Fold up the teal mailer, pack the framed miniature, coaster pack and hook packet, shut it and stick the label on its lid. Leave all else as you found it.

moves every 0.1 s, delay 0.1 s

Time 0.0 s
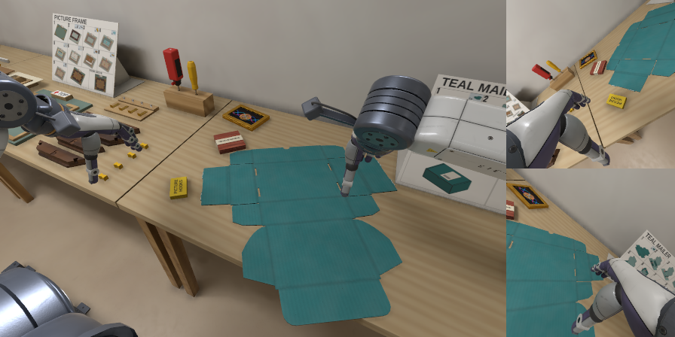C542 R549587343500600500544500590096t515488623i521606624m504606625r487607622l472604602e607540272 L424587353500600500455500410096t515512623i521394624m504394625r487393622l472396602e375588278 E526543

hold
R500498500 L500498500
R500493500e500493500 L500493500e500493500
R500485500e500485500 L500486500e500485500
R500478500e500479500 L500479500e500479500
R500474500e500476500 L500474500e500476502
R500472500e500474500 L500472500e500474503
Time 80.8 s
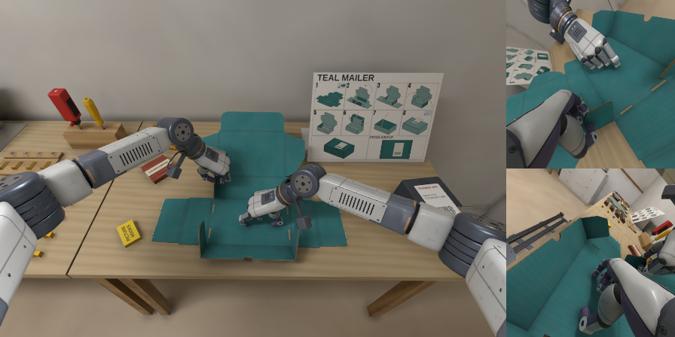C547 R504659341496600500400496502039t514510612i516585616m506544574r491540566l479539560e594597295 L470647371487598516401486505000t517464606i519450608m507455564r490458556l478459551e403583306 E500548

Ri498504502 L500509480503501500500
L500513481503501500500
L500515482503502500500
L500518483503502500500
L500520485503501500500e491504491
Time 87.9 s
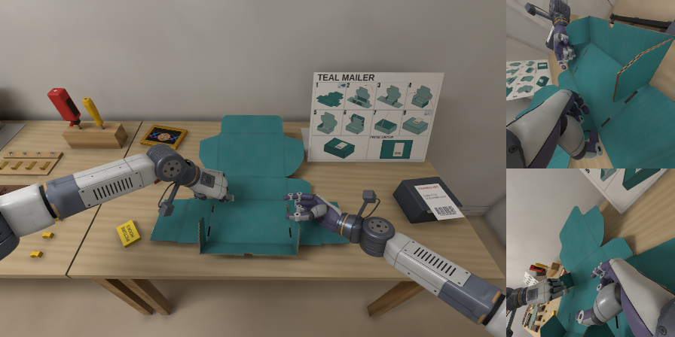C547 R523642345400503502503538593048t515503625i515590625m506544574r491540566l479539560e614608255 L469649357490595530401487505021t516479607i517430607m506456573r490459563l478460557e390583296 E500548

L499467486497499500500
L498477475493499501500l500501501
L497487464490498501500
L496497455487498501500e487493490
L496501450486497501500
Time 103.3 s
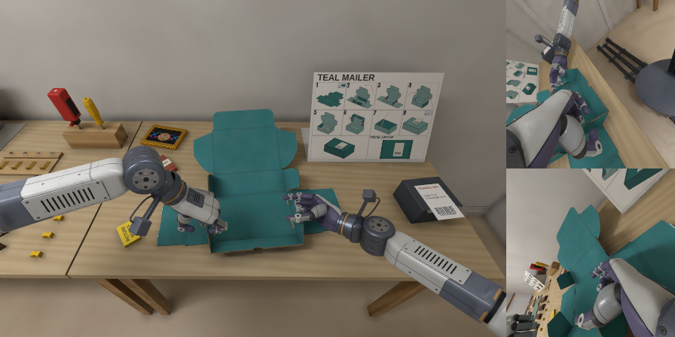C547 R523641345400504501502537593053t514499624i515590625m506543575r490540566l479539559e614607256 L468634323486599500401486502018t517477606i517429608m506457574r490460566l479461559e379576288 E500548

Rt501505500
Rt501503501 Lt500498500i500502500
L503510503500498500500t500496500i500505500
Rt500502501m500500499 L506522506500495500500t500496500
Rt500502500 L508532508500493500500t500497500i500505500
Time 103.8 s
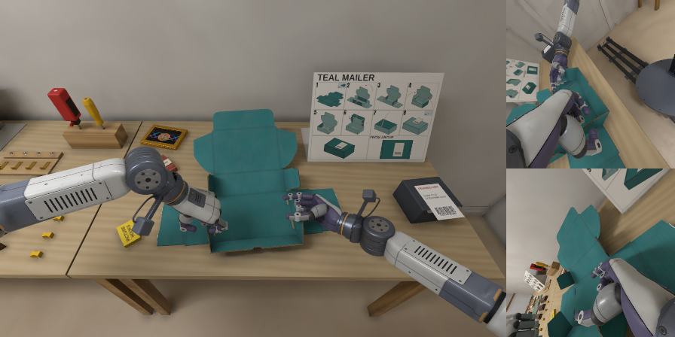C547 R523641345400504501502537593049t516503625i515590625m506544575r490540566l479539559e614607256 L469638324486599500401486499013t517474607i517433608m506457574r490460566l479461559e380578289 E500548

L508534509500492500500t501498500i501505500
L506524506500494500500t501498500i501505500
Rt499501500 L504511503t500497500i500505500
L502502501t500497500i501505500
L502500500t500497500i501505500
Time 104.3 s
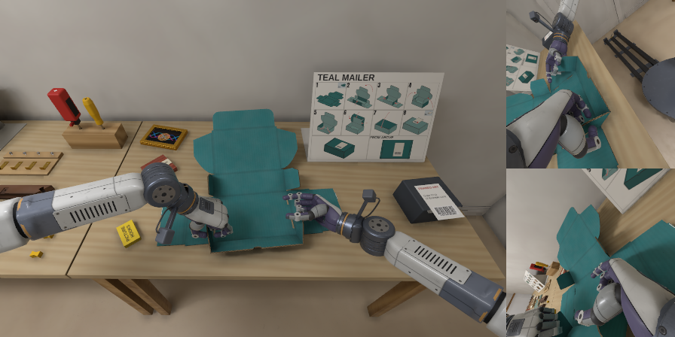C547 R523641345400504501502537593048t516504624i515590625m506544575r490540566l479539559e614607256 L471648326486599498401486491006t518470607i518440608m507457574r490460566l479461559e383583290 E500548

Rt498501500 L502500500t500496500i501505500
Lt500496500i500505500
L502500501t500501500i500505500
Lt500498498i500502499
Rt499500500 L502500501t501491495i501506495m500500498r500500497l500500498
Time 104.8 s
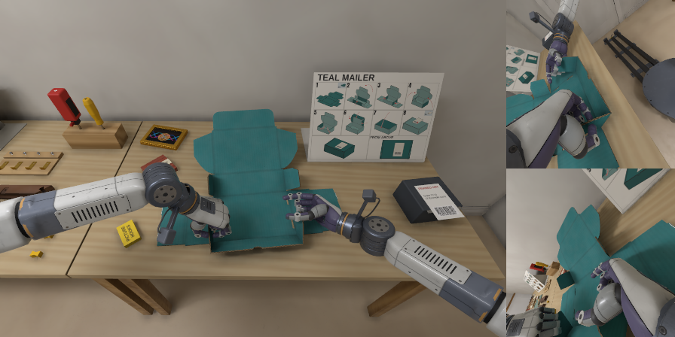C547 R523641345400504501502537593048t515504624i515590625m506544574r490540566l479539559e614607256 L472648327486599498401486491001t518468607i519448608m507457574r490460566l479461559e384583290 E500548

Lt502484491i503511491m500500497l500500497
L502500500t502482489i503512491m500500497r500500497
Lt501484491m500500497r500500497l501499497
Lt502482490i503513492m500500497
Rm499499499 Lm500500497r500500497l501499498
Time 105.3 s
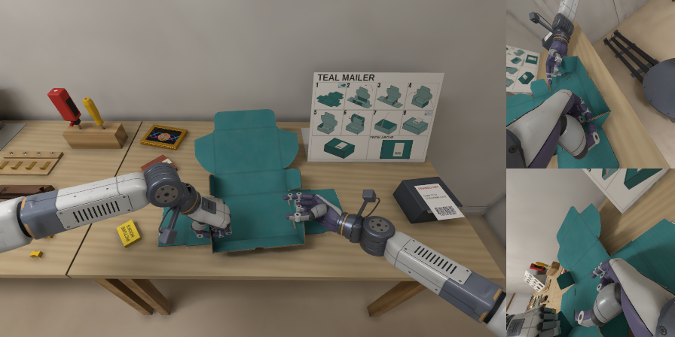C547 R523641345400504501502538593049t515503624i515590625m506544574r490540566l479539559e614607256 L473648326486599498401486491000t518465606i520450605m507457570r490459562l479460555e384583290 E500548

Lm500500497r500500497l500500498
Lm500500497l500500498
L499501503m500500497r500499497l500500498
Rt498501500 L499501509
L499502515m500500497r500499498l500499499
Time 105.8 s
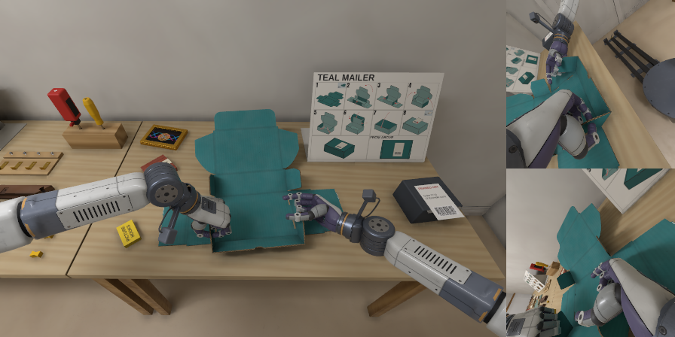C547 R523641345400504501502537593049t515503624i515590625m505543574r490540566l479539559e614607256 L473648328486599498401486491000t518465606i520451606m507456566r490458558l479460552e384583291 E500548

L498504518
Rm501500500 L498506517m500500497r499499498l500499499e506499507
Rt499502500r500500499 L498509517
L498512516
Rt499501500 L498515515
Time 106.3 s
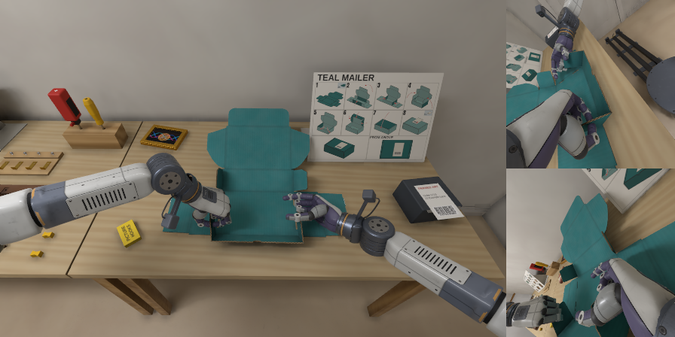C547 R523642345400504501502537593048t514504624i515590625m506543574r490540566l479539559e614607257 L472648336487599499401487491000t518465606i520451604m507455564r490457556l478459551e387583294 E500548

Rt500499500 L498518512
Rt501499500 L498519509
L498519504i502511495m500500499
L498519501
L498519499
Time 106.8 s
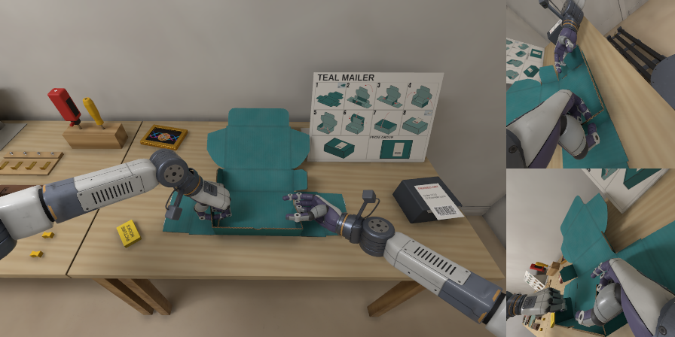C547 R523642345400503501502537593048t515504624i515590625m506543574r490540566l479539559e614608256 L472651342487599499401487491000t519465606i520451603m507454563r489457556l478458551e389584296 E500548

hold
L499513496500500501500
hold
hold
R518496503500498496500
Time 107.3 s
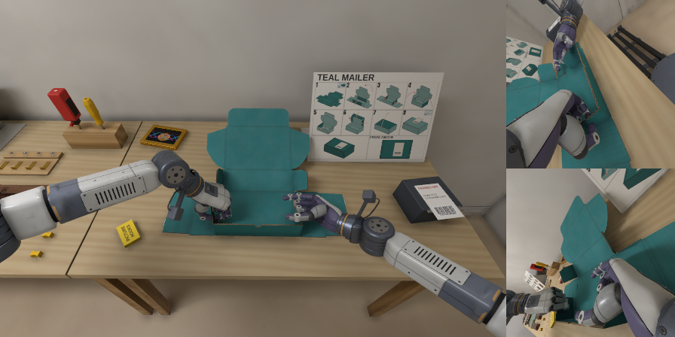C547 R523641345400503501502537593048t515504624i515590625m506543574r490540566l479539559e614608256 L472653342486599499401486490000t519465605i520451604m506454563r489457556l478458551e390585296 E500548

R535492505500497492500
R545489508500496490500
R541491510499495489500
R536495520500493484500e516464521
R530498529500492481500
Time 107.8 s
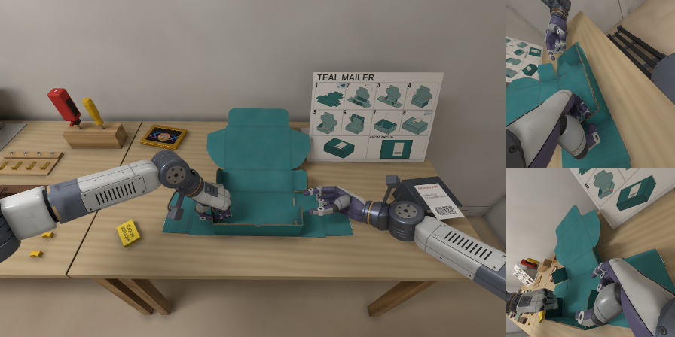C547 R540638348402518495502538593048t515504624i515590625m506543574r490540566l479539559e622596258 L472653343486599499401486490000t519465606i520451604m506454563r489457556l478458551e390585296 E500548

R520502535500492481500
R508506535499494483500
R495507529499496487500
R487505522500497491500
R481502511
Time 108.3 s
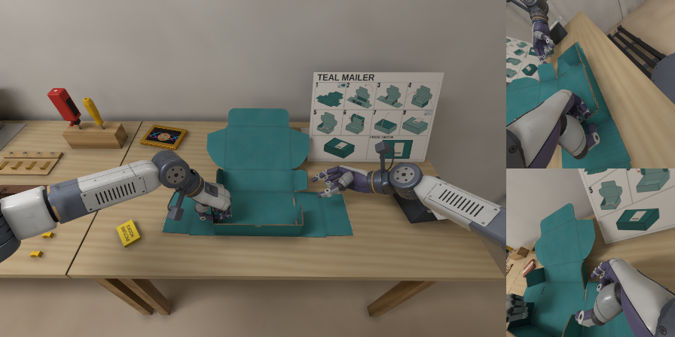C547 R545641363412545484502538593048t515504624i515590625m506543574r490540566l479539559e620586276 L472653342486599499401486490000t519465606i520451604m506454563r489457556l478458551e390585296 E500548

R476498503
R474496498
R472496498
R473500501e492496513
R473504504
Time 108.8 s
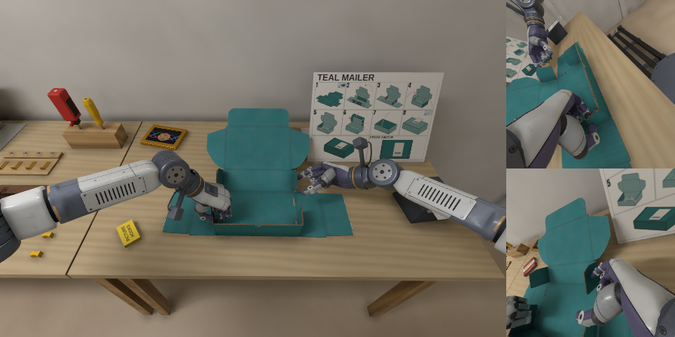C547 R534640364413546484502537593048t515504624i515590625m506543574r490540566l479539559e617586281 L472653342486599499401486490000t519465606i520451604m506454563r489457556l478458551e390585296 E500548

R476509508
R478513510
R482515511
R486516511
R492515509
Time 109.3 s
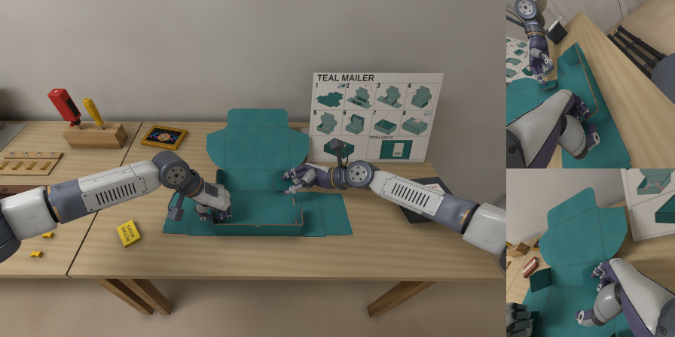C547 R523645368413546483502537593048t515504624i515590625m506543574r490540566l479539559e610588288 L472653342486599499401486490000t519465606i520451604m506454563r489457556l478458551e390585296 E500548

R496512507
R499508504
R500502501
R505488493500501501500
R510475486500501503500i500501500
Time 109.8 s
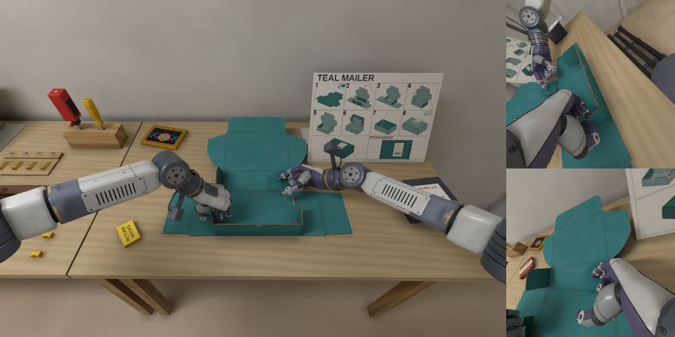C547 R522649369413546484502537593048t515504624i515590625m506543574r490540566l479539559e606592289 L472653342486599499401486490000t519465606i520451604m506454563r489457556l478458551e390585296 E500548

R514469484500502506500i500501500
R514471485500503508500
R514474491500504510500
R512477498500504512500
R509483511500505515500
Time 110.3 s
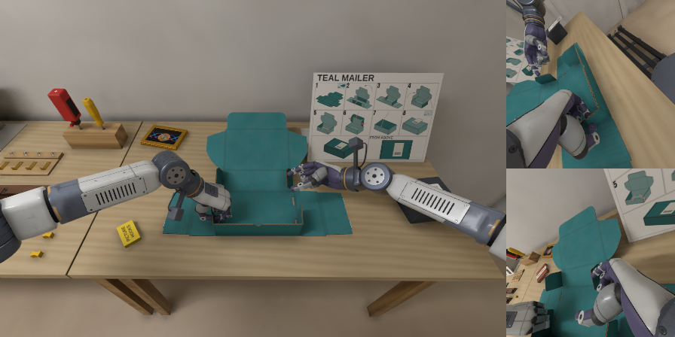C547 R528634363407535489503537593048t515504624i515591625m506543574r490540566l479539559e616587280 L472653342486599499401486490000t519465606i520451604m506454563r489457556l478458551e390585296 E500548

R506491522500507518500
R503503527500507518500
R500513526500506516500
R499521522500505512500e470530503
R498524517500504507500e474522505
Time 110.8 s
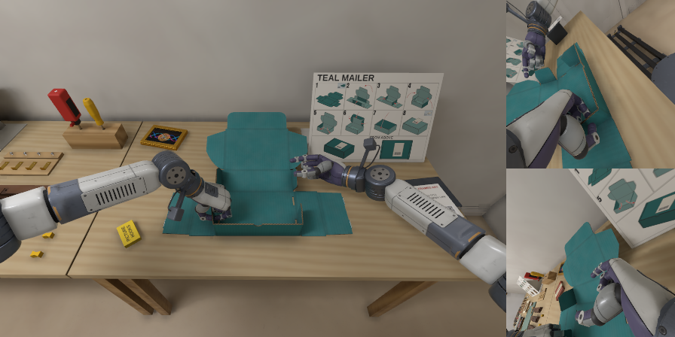C547 R530632374400508499502537593048t515504624i515591625m506543574r490540566l479539559e609601277 L472653342486599499401486490000t519465606i520451604m506454563r489457556l478458551e390585296 E500548

R499517510500502503500
hold
hold
R500501500
hold
R499503501
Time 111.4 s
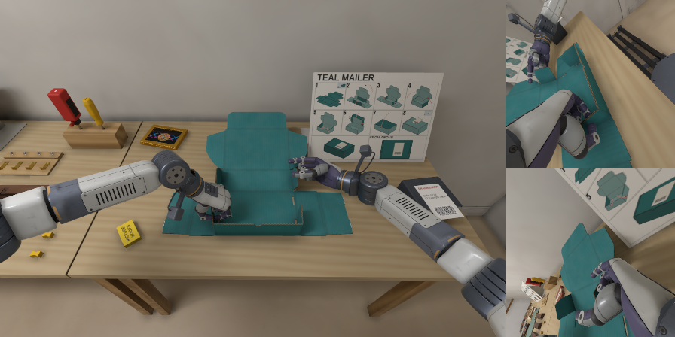C547 R530637377400504501502537593048t515504624i515591625m506543574r490540566l479539559e602607278 L472653342486599499401486490000t519465606i520451604m506454563r489457556l478458551e390585296 E500548

R498507501500499500500
R498508498
R499505494499499500500
R500500490
R500497487
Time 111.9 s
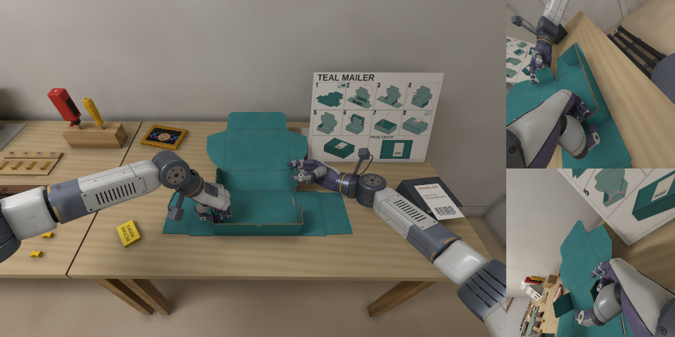C547 R529640376400504500501537593048t515504624i515591625m506543574r490540566l479539559e601608277 L472653342486599499401486490000t519465606i520451604m506454563r489457556l478458551e390585296 E500548

R499496485
R500496484
R500497484501500501500i500499500
R500499483
R499501484502499500500
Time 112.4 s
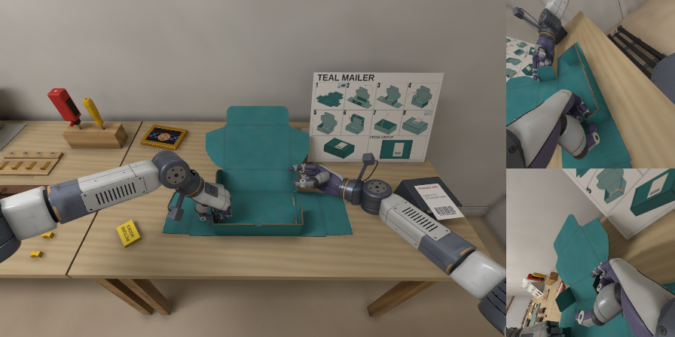C547 R529637368400503500501537593048t515504624i516591625m506543574r490540566l479539559e607608270 L472653342486599499401486490000t519465606i520451604m506454563r489457556l478458551e390585296 E500548

R500503484504500500500i498499500
R500506484506500500500
R500508484508500500500i497499500
R499511486509499500500i497499500
R499514487510499500500
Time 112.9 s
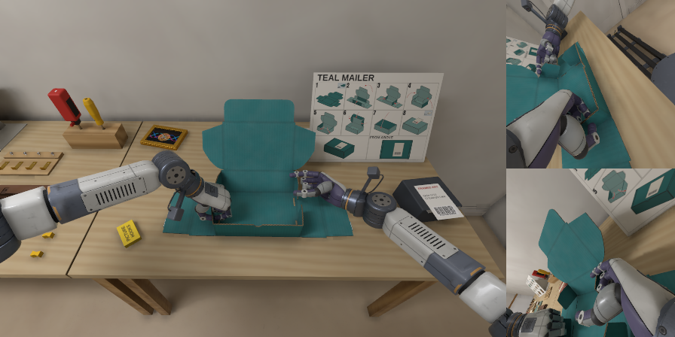C547 R529638361400504500501528596048t515504624i517590626m506543574r490540566l479539559e607611263 L472653342486599499401486490000t519465606i520451604m506454563r489457556l478458551e390585296 E500548

R500516489511500500500i496500499
R501517490510501500500i495501499
R501518492508500500500i495503499e486514488
R500518493506500500500e487511491
R500517496504500500500i494504499e490508494
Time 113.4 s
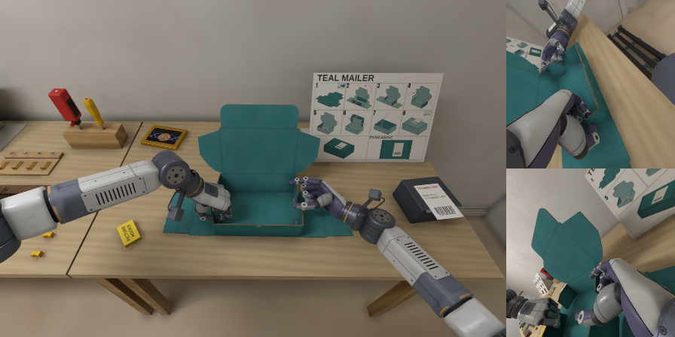C547 R529641356400504500501507600046t515504624i518587626m506543574r490540566l479539559e600620256 L472653343487599500401487490000t519465606i520451604m507454563r489457556l478458551e391585296 E500548

R501515498i494505499
Rt496498500i493505499
R501513500t494497500
Rt493497499i492505498
Rt492497499
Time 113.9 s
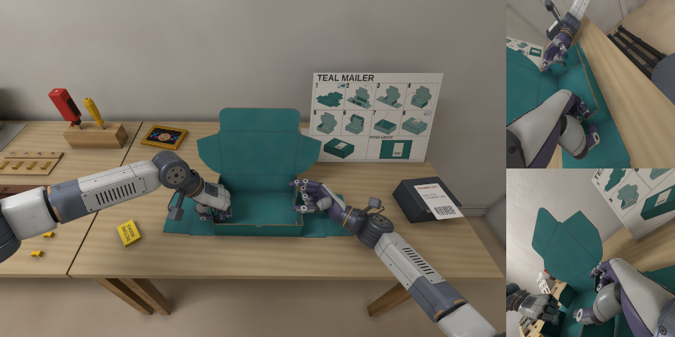C547 R529642354400503500500500600046t519505625i518589626m506543574r490540566l479539559e597622254 L472653343487599500401487490000t519465606i520451604m507454563r489457556l478458551e391585297 E500548

Rt492497499
Rt491497499i491504498 Lt500488494i501508496
Rt491496499 L499509497t500498499i500502499m500500501
Rt491496499i490504498 L499508497t500502500i500499500m500500501
Rt491496499i490504498 L499506498t500504501i499496500m500501500
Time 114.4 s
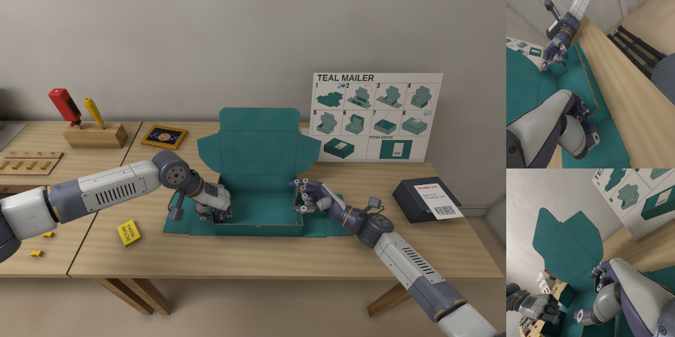C547 R529642354400503500500500600047t517504625i517590626m506543574r490540566l479539559e598622254 L472653342486599499401486491000t518466606i520450604m507454563r489457556l478458551e391585296 E500548

Rt490497499i489504498 L500503500500500500500t500508500i499489501m500501501r500501501l500501501
Ri489504497 L501499502t499519501i498480502m500500504r501503503l501503503
Rt490497498 L501498503t498510499i497482502m500501505r500502506l501502505
Rt490498498 L501498504t498505500i498487502m500500506r500500505
L501493503500500500500m500501505r500500503
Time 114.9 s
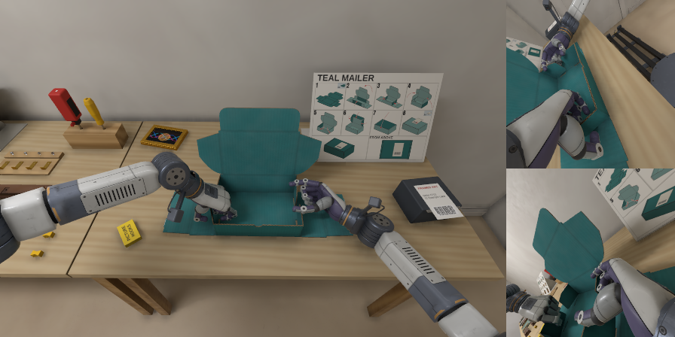C547 R529641354400503500500500600048t516503624i515589625m506543574r490540566l479539559e598621255 L472653342486599500401486490023t517481606i517430606m507455568r490460561l479461555e390585296 E500548

L501478503m500501505r500500502l500500502
Ri491506498 L499464503500500499500r500500502
Rt490497499 L497459506500501498500r500500502l500500502
L490465510500502495500r500500502
Rt490497499 L480475518499505490500r500500502l501500502
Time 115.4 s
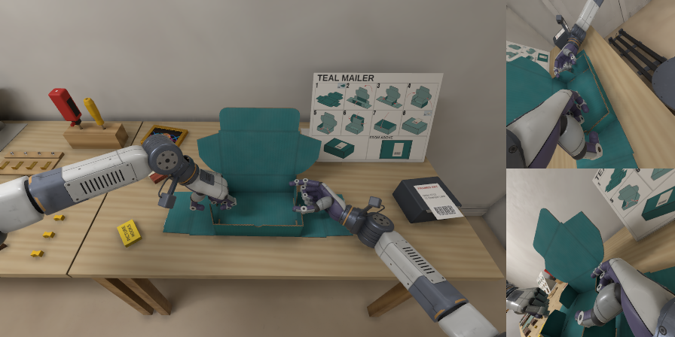C547 R529641354400503500500500600048t516503624i515590625m506543574r490540566l479539559e598621255 L471638343488599501401488491025t516481607i517426608m507456574r490460564l478461558e388580297 E500548

L469487524499507486500
L461498525499507485500e488502486
Rt490498498 L457509521500506487500e490504487
L456519514500504492500
L457526505
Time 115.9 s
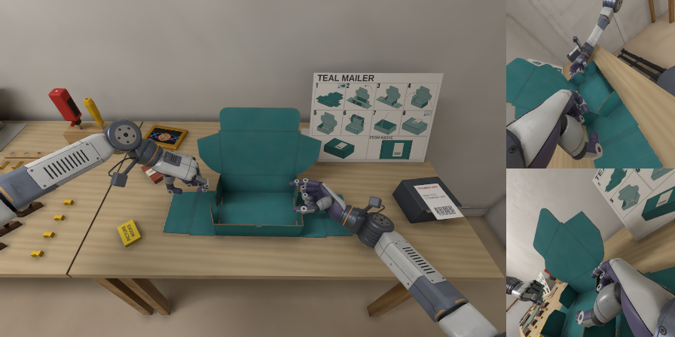C547 R529641354400503500500500600048t515504624i515590625m506543574r490540566l479539559e598621255 L452636353511599500401511502025t516481607i517426608m507456574r490459566l479461559e381580289 E500548

L457530501
Rt491497499 L463527499500500500500
Ri492504498 L479517500
L493506502
Rt492498499
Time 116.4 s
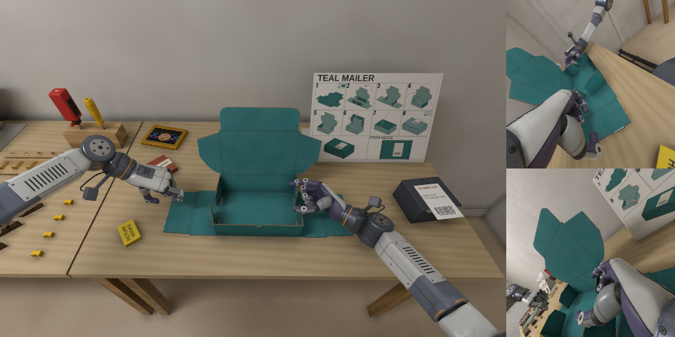C547 R529641354400504500500500600049t515503624i515591625m506543574r490540566l479539559e598621255 L438645352512599501401512502025t516481607i517426608m507456574r490459566l479461559e378583284 E500548

hold
hold
Rt493498499
L501502503
L502503504
Rt493498499
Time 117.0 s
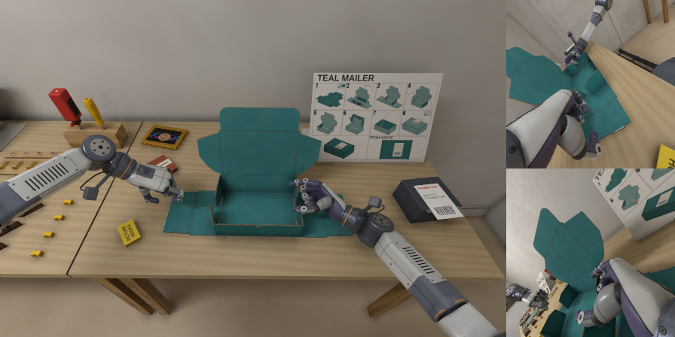C547 R529641354400503500500500600048t515504624i515591625m506543574r490540566l479539559e598621255 L438645352512599500401512502025t516481607i517426608m507456574r490459566l479461559e378583284 E500548

Rt494498499 L501503504
hold
Ri492504498
hold
Rt494498499 L501507502
L501518502
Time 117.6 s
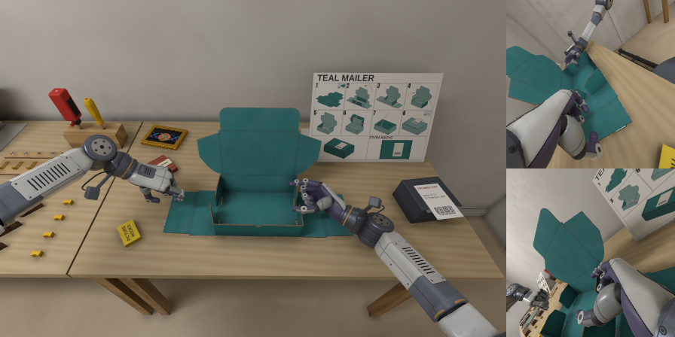C547 R529642354400503500500500600047t516504624i515590625m506543574r490540566l479539559e598621255 L438646353512599500401512502025t516481607i517426608m507456574r490459566l479461559e379583285 E500548

Rt495498500 L501529502
Ri493503498 L502533503
Rt495499500 L502530503e509510504
L501525502
Ri492505498 L502517502
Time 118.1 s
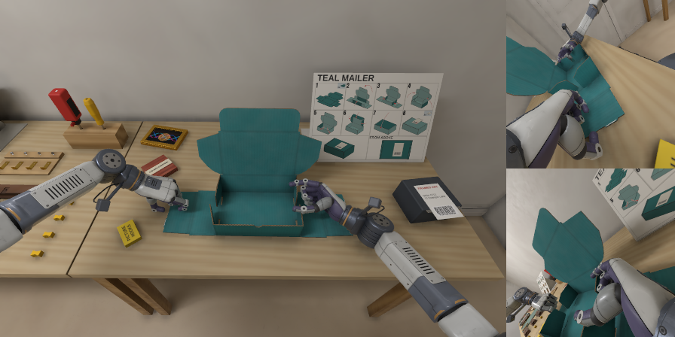C547 R529642354400503500500500600047t518504624i515589625m506543574r490540566l479539559e598622254 L438659353512599500401512502025t516481607i517426608m507456574r490459566l479461559e382588286 E500548

L505510502
L507504502
L508504502499500500500
L509504502
L509504501
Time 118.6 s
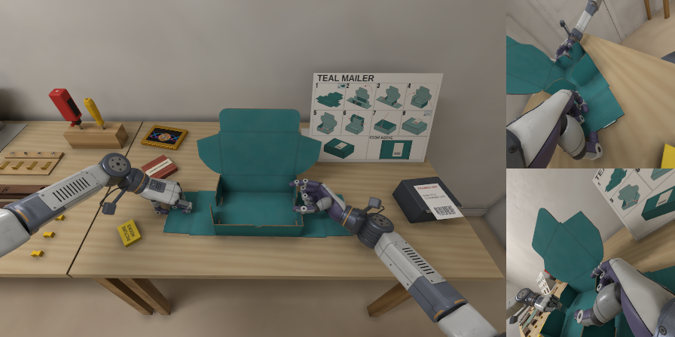C547 R529642354400503500500500600047t518504624i515589625m506543574r490540566l479539559e598622255 L440661353511599501401511502025t517481606i517426608m507456574r490459566l479461559e384590287 E500548

Rt494498499i492506498 L510504501
Ri491506498
hold
Lt500497499
Lt500496499
Ri491504498
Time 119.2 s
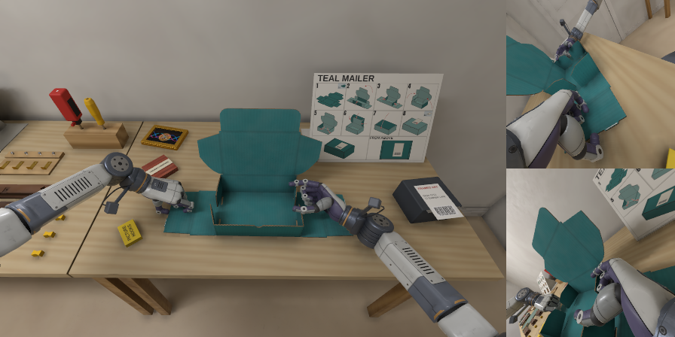C547 R529642354400504500500500600048t518504624i515591626m506543574r490540566l479539559e598622255 L442661354511599501401511502028t517484607i517426608m507456574r490459566l479461559e385590287 E500548

L507503500t501495498
L507500500t500494498
Ri492503498 L505495501499500496500
Rt493499500 L503488502500500493500t499496499
Ri492502498 L504481502500500490500
Rt492499500 L506476502499501489500
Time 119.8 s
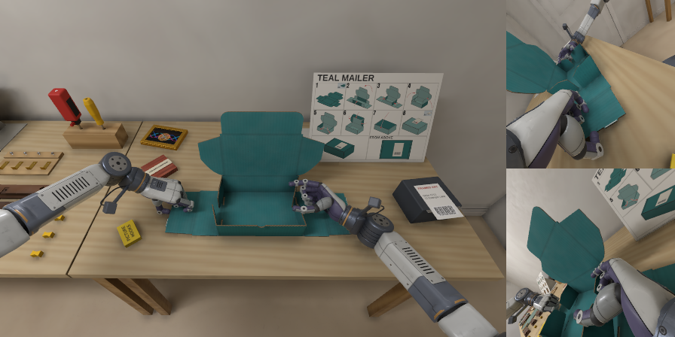C547 R529642354400503500500500600048t519504624i515591626m506543574r490540566l479539559e598622254 L442659353515599500401515502025t518481606i517426608m507456574r490459566l479461559e384590286 E500548

L506482502499501492500
hold
L503499502500500499500
Rt492499500
Rt491499500
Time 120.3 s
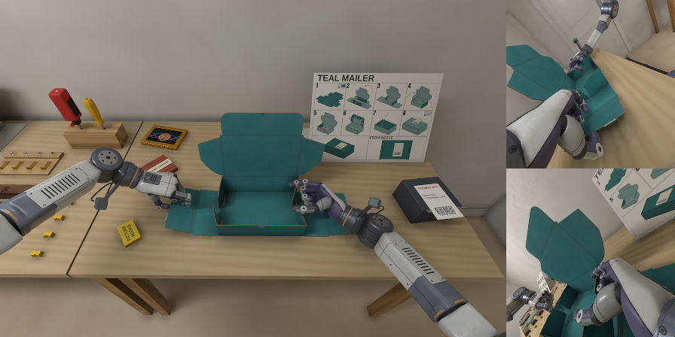C547 R529642354400503500500501600048t519504625i515590626m506543574r490540566l479539559e598622254 L443652353526597500403526502024t517480606i517426608m507456574r490459566l479461559e382589284 E500548

Rt491499499i493503498 L506494502499500498500
L513478502499500495500e496493501
L521465502500500492500t500497499e495491501
Rt491498499i493505498 L527461502500500492500
L532465502500500493500
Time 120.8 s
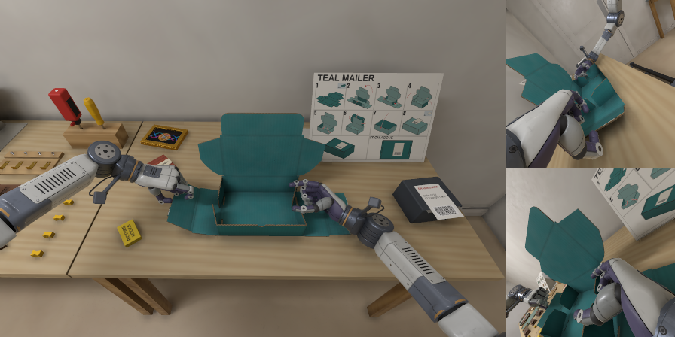C547 R529642354400503500500501600047t518504625i515589625m506543574r490540566l479539559e598622254 L448642353533595500405533502024t517480606i517426608m507456574r490459566l479461559e381587284 E500548

L537471502499501495500
Rt490497499i493505498 L541478501499501496500t501499500
Ri493506498 L543484502
L540492501t501500501e511500513
L538496502t500501501
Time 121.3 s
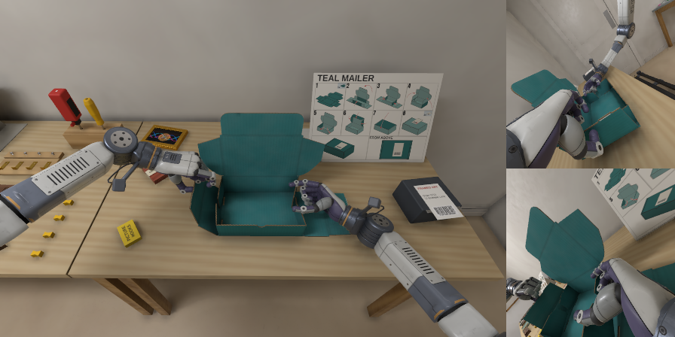C547 R529642354400503500500501600048t518503625i515590625m506543574r490540566l479539559e598621254 L469629352539592499408539502023t518479605i517426608m507456574r490459566l479461559e385587290 E500548

L533501502
L529503502500500499500t499501501
L523506502500500498500
Rt490497499 L520508502
Ri494505498 L519513502
